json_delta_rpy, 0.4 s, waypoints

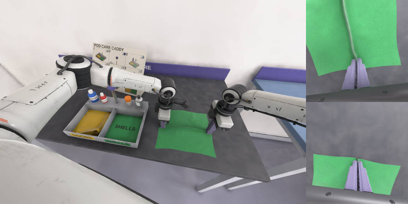R 527 -132 14, 0 -1 -100, -98 -22 0, 2. L 469 102 14, 0 0 -100, -97 -23 0, 3. Base. Head 22 46. Camera 144 30 537, 64 26 -72, 37 -93 0

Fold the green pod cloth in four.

{"right": {"position": {"x": 8.9, "y": 1.4, "z": 7.1}, "rotation": {"roll": 0.4, "pitch": -0.9, "yaw": 0.0}, "grip": 0.00}, "left": {"position": {"x": 8.6, "y": 2.3, "z": 6.9}, "rotation": {"roll": 0.4, "pitch": -0.9, "yaw": 0.0}, "grip": 0.00}}
